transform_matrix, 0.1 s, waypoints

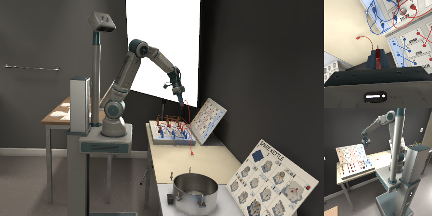R 501 190 294, 32 -16 -93, 44 90 0, 11. Base. Camera 170 -1601 683, 11 97 -23, 99 -9 7
matrix: -0.840 0.435 0.323 0.501 0.406 0.900 -0.156 0.190 -0.359 0.000 -0.933 0.294; gripper: 0.011
base: 0.000 0.000 0.000

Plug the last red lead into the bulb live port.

matrix: -0.776 0.437 0.454 0.484 0.380 0.899 -0.216 0.268 -0.503 0.005 -0.864 0.233; gripper: 0.000
base: 0.000 0.000 -0.001
